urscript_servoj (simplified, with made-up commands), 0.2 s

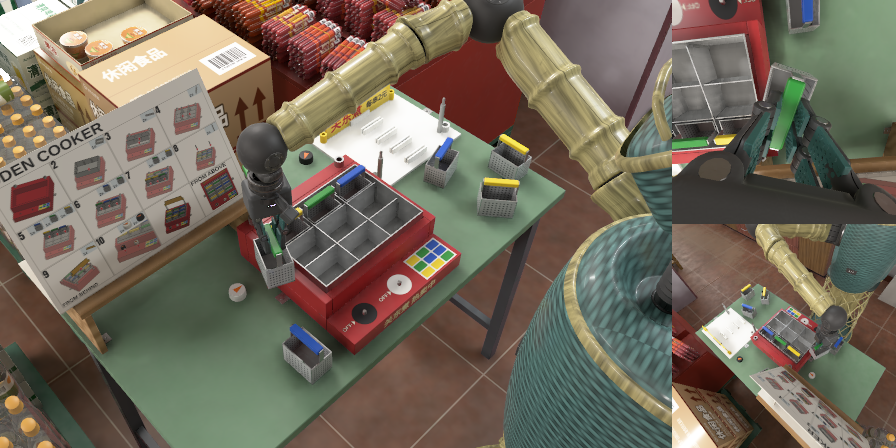R joints 114 20 68 100 -69 -73 -77, 706 66 227, 0 1 -100, 50 86 1, 16. Torso joints 667. Base. Camera 79 664 1233, 41 -52 -75, -79 -61 0
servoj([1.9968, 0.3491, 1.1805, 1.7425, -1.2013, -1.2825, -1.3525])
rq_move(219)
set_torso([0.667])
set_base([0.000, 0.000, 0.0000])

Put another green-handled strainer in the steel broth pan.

servoj([2.0291, 0.3772, 1.1386, 1.7685, -1.1844, -1.2557, -1.1148])
rq_move(255)
set_base([0.000, 0.000, 0.0002])
